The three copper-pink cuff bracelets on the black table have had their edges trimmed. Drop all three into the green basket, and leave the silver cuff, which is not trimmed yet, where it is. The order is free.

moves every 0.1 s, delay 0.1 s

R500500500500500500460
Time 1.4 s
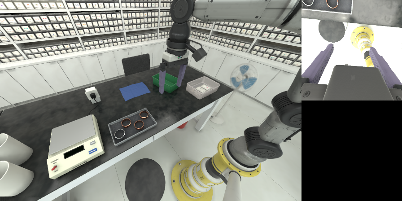C544 R523567331500600500587500550080e588511299

R496506503500500500460
R490515507500500500460
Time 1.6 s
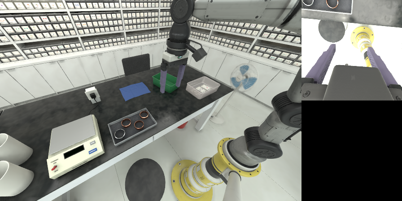C544 R522568331500600500587500550056e587511299

R484525511
R479532515
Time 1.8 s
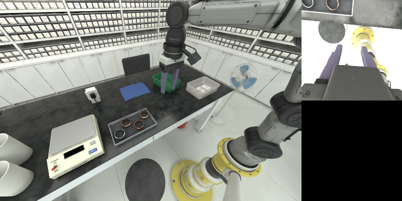C544 R519573334500600500587500550030e584512301

R475538519
R473541520
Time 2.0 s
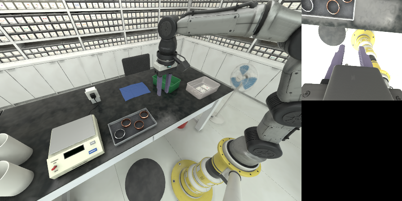C544 R513582338500600500587500550031e578515304

R472543520
R472542520
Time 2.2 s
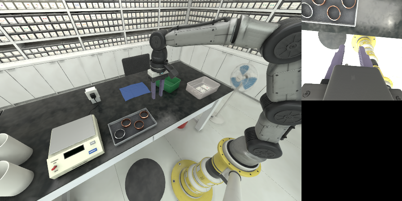C544 R507591343500600500587500550031e571519309

R472542520
R473543519
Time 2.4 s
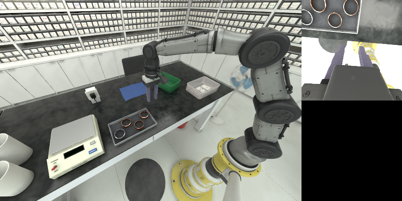C544 R501601347500600500587500550031e564524313

R474544519
R475544519
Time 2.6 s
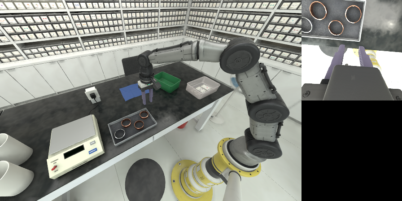C544 R495611351500600500587500550031e557531317

R476546517
R478547516
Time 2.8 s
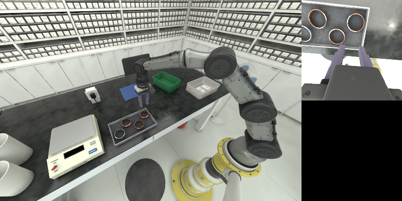C544 R490621355500600500587500550031e551538321

R482546513
R486543510
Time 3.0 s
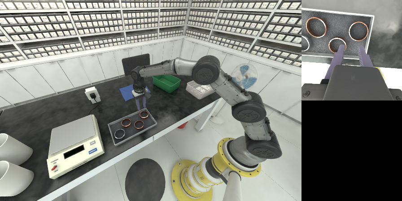C544 R486631358500600500587500550031e546546324

R491536506
R496527502
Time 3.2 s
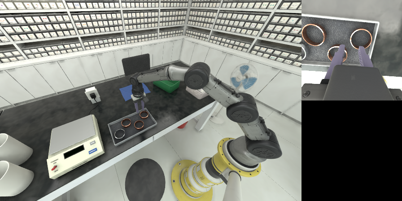C544 R484640360500600500587500550031e543551326

R499516500
hold
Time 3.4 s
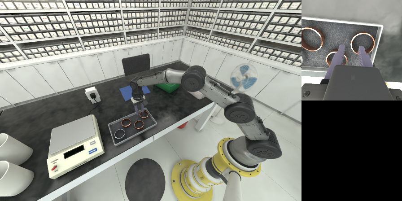C544 R484644360500600500587500550031e542553327

R500501500
hold
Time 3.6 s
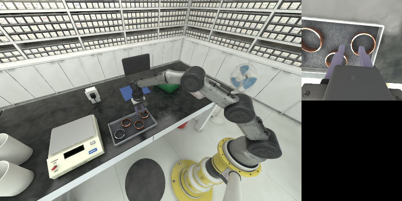C544 R484644360500600500587500550031e542553327

hold
R500506500
R500518499
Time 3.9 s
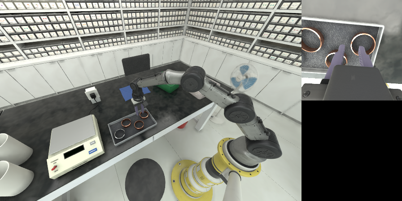C544 R483645360500600500587500550031e542553327

R500524499
R500521500500500500470
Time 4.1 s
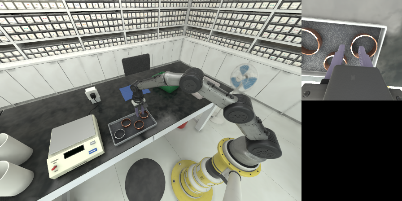C544 R483650360500600500587500550031e540556327

R500514500
R500507500
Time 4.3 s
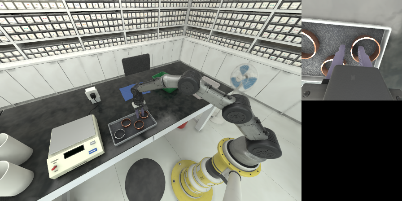C544 R484654360500600500587500550014e540558328

hold
hold
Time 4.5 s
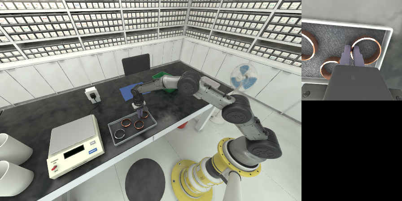C544 R483654360500600500587500550006e540558328

R500490500
R501477500
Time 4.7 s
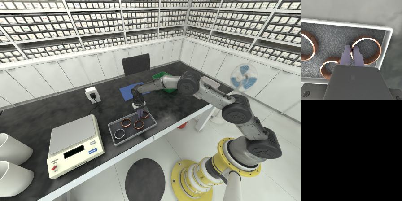C544 R484653360500600500587500550006e540557328

R502463504
R505457508
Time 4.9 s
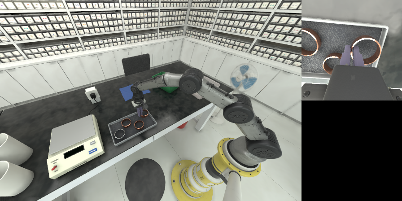C544 R484645360500600500587500550006e542553327

R510457518502500501500
R516462529505500501500
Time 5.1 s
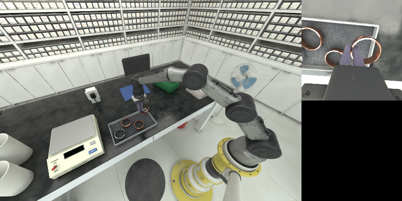C544 R486635364499600501587500550006e545548327

R522472538506500502500
R525481542506500502500
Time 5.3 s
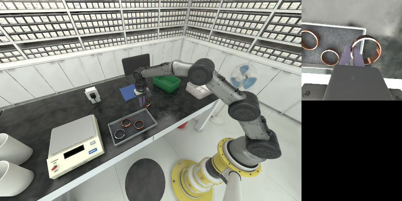C544 R491629372498600506587499550006e550544329

R527489544506500502500
R527494546506500502500
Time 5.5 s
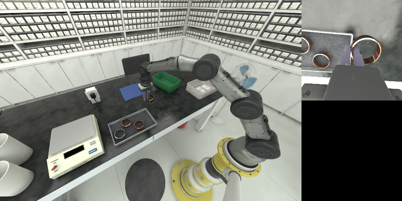C544 R497626382496599510587498550006e554542332

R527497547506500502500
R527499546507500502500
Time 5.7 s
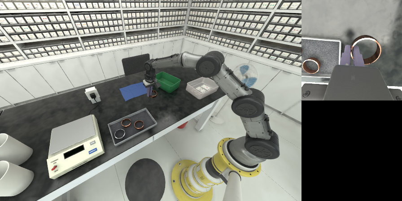C544 R503625392494599514587498549006e558542336

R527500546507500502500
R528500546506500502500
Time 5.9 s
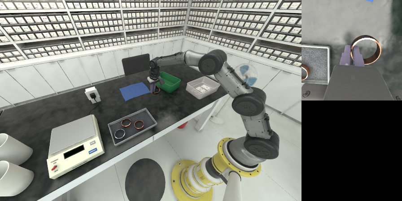C544 R509625402493598520587497549000e561542339

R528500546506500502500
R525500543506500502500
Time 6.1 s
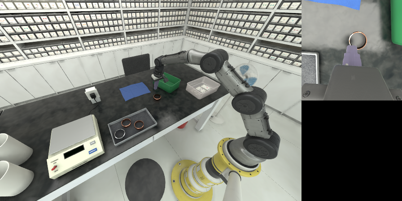C544 R516625413491597524587496549000e565543343

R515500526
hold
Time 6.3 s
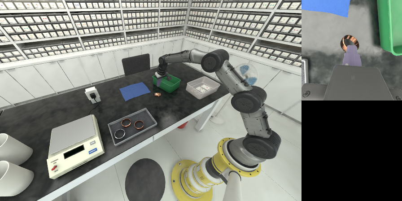C544 R520625419490596526587496549000e567544346

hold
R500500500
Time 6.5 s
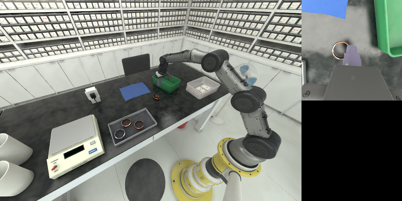C544 R520625419490596527587495549000e567544346

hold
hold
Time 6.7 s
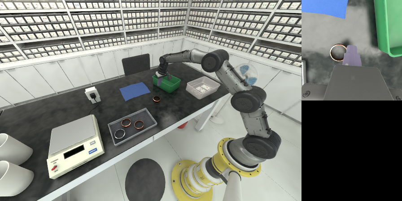C544 R520625419490596527587495549000e567544346

hold
R495506492497500499530
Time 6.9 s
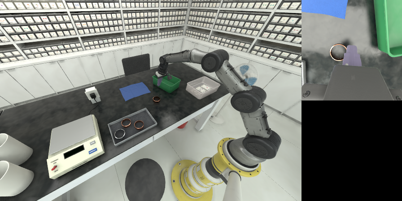C544 R520625419490596527587495549000e567544346

R489513484493500498500
R484520477490500497500
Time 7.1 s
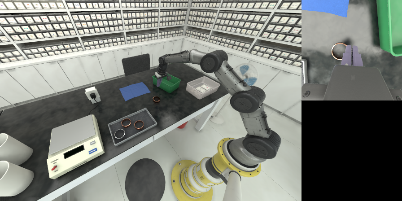C544 R517628416492597522587496549016e565546347

R482525472489500496500
R484529473488500495500
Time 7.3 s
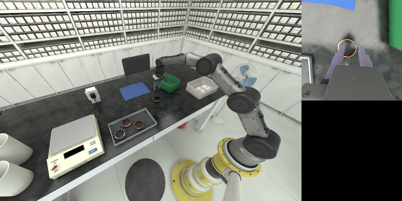C544 R513633410495599513587498550030e561550347

R487529479489500495500
R492526487492500497500
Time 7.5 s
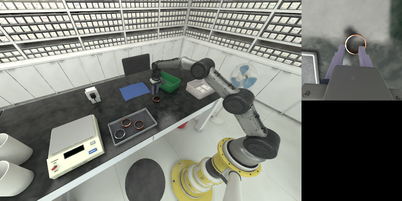C544 R510640405499600505587499550030e557557349

R496520493495500499500
R499511497
